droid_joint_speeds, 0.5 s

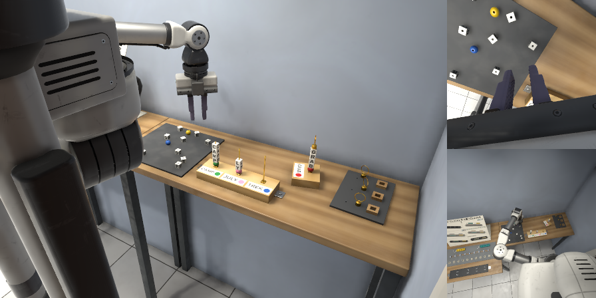R joints -81 104 95 106 77 82 107, 669 220 914, -1 -1 -100, 75 -66 0, 23. Torso joints 617. Base. Camera 50 -386 1323, 66 54 -52, 63 -77 -1

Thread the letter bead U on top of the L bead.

[0.09, -0.16, 0.19, -0.64, 0.07, -0.04, -0.06, 0.79, 0.000, 0.000, 0.000, 0.000]
